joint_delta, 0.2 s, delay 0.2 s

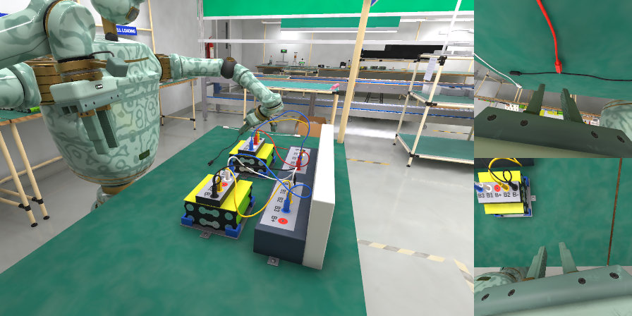R joints 99 83 -62 132 148 -129 85, 370 -349 253, 16 2 -99, 20 -98 1, 25. L joints 103 47 -118 79 159 -139 65, 418 388 67, -67 22 -70, -32 -95 0, 32. Torso joints 265. Base. Camera 752 -695 431, -29 86 -41, 95 32 1

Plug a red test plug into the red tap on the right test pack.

R499500499499501501499500 L488497507497485506492500
